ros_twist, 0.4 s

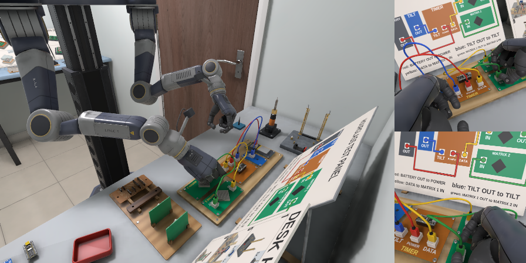R 626 42 36, 5 55 -83, 100 -3 4, 9, tips 18 29 107, 18 62 108, 7 44 64, -10 42 57, -22 41 51. L 533 166 92, -1 -40 -92, -100 1 0, 11, tips 18 -29 107, 18 -65 108, 6 -44 74, -10 -40 66, -22 -39 60. Base. Camera 913 -362 491, -57 63 -53, 74 68 1

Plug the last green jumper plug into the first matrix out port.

right_twist: {linear: {x: 0.000, y: -0.002, z: 0.003}, angular: {x: 0.00, y: 0.00, z: 0.00}}
right_gripper: {position: 0.011}
right_thumb: {thumb_x: -0.001, thumb_y: 0.003, thumb_z: 0.000}
right_index: {index_x: 0.000, index_y: 0.000, index_z: 0.000}
right_middle: {middle_x: 0.000, middle_y: -0.002, middle_z: 0.013}
right_ring: {ring_x: 0.000, ring_y: -0.003, ring_z: 0.014}
right_little: {little_x: 0.001, little_y: -0.003, little_z: 0.012}
left_twist: {linear: {x: -0.008, y: 0.013, z: 0.007}, angular: {x: 0.01, y: 0.00, z: 0.00}}
left_gripper: {position: 0.011}
left_thumb: {thumb_x: 0.000, thumb_y: 0.000, thumb_z: 0.000}
left_index: {index_x: 0.000, index_y: 0.000, index_z: 0.000}
left_middle: {middle_x: 0.000, middle_y: 0.000, middle_z: 0.000}
left_ring: {ring_x: 0.000, ring_y: 0.000, ring_z: 0.000}
left_little: {little_x: 0.000, little_y: 0.000, little_z: 0.000}
cmd_vel: {linear: {x: 0.000, y: 0.000}, angular: {z: 0.000}}
